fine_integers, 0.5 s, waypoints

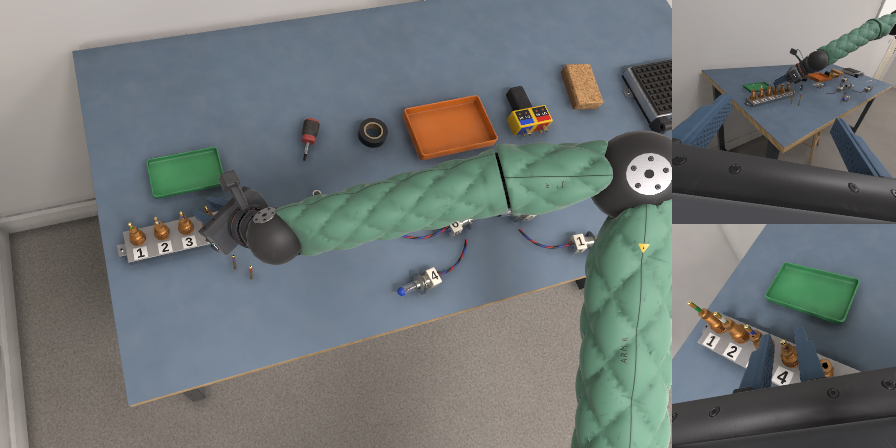R 869 -356 80, 76 -1 -65, -1 -100 0, 24. L 755 178 245, 19 -98 -7, -98 -18 -5, 110. Camera 524 -105 998, 15 -38 -91, -79 -60 12
86867,-35631,7978,28441,-168,13124,2385,75480,17762,24469,13806,-12081,13452,11000

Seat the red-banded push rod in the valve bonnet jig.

84021,-35345,10995,28456,-178,13085,2385,75490,17718,24460,13810,-12088,13445,11000
